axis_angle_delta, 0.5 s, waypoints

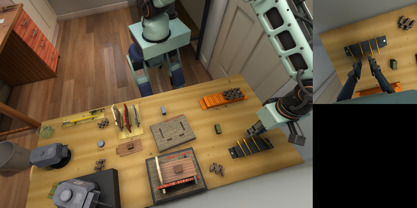R 638 122 57, -1 -1 -100, -21 -98 1, 26. Base. Camera 677 -258 619, -49 15 -86, 42 90 -8

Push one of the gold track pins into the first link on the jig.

position: 0.2 0.0 -0.6; rotation: 0.16 -0.80 0.58 0.9
base: 0.0 0.0 0.0
